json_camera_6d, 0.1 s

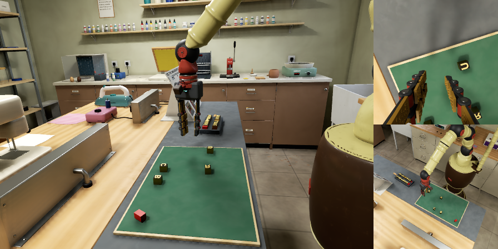R 14 19 890, 4 95 32, 92 9 -39, 35. Base. Camera 400, -4 -95 -32
{"arm": {"position": [0.014, 0.019, 0.890], "rotation": [0.395, -0.310, 0.865, 0.918, 0.090, -0.387], "gripper": 0.035}, "base": [0.000, 0.000, 0.000]}

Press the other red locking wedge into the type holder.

{"arm": {"position": [-0.007, 0.040, 0.830], "rotation": [0.435, -0.295, 0.851, 0.899, 0.102, -0.425], "gripper": 0.035}, "base": [0.000, 0.000, 0.000]}
